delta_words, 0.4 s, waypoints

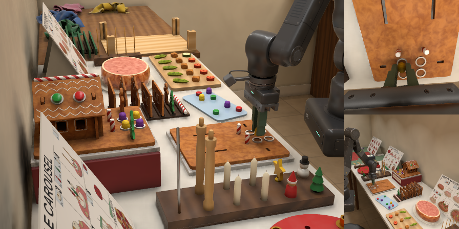R 227 522 1085, 1 100 0, -25 0 97, 18. Base. Camera 580, 0 40 91, 100 0 0

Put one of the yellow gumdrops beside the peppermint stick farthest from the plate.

R down 3 away 1 close 3 B500500500
